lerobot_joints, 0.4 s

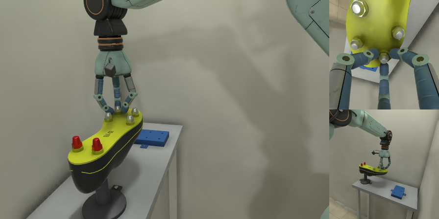R joints 22 25 69 4 75 -6, 520 -206 177, 0 -1 -100, 96 -29 0, 23, tips 0 -19 147, 16 10 147, -17 10 147. Torso joints 152. Base. Camera 349 329 368, 8 -94 -34, -100 -7 -3
{"j1.pos": 22.3, "j2.pos": 25.0, "j3.pos": 69.2, "j4.pos": 4.1, "j5.pos": 75.0, "j6.pos": -6.3, "grip.pos": 16, "thumb_x.pos": 0.0, "thumb_y.pos": -19.3, "thumb_z.pos": 146.6, "index_x.pos": 16.2, "index_y.pos": 9.8, "index_z.pos": 146.6, "middle_x.pos": -16.8, "middle_y.pos": 9.8, "middle_z.pos": 146.9, "t1.pos": 151.6, "forward.pos": 0.0, "left.pos": 0.0, "turn_left.pos": 0.0}

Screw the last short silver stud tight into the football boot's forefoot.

{"j1.pos": 22.2, "j2.pos": 24.9, "j3.pos": 69.2, "j4.pos": 4.1, "j5.pos": 75.0, "j6.pos": -8.5, "grip.pos": 12, "thumb_x.pos": 0.0, "thumb_y.pos": -14.3, "thumb_z.pos": 146.6, "index_x.pos": 12.2, "index_y.pos": 6.8, "index_z.pos": 146.6, "middle_x.pos": -11.8, "middle_y.pos": 6.8, "middle_z.pos": 146.9, "t1.pos": 151.6, "forward.pos": 0.0, "left.pos": 0.0, "turn_left.pos": 0.0}
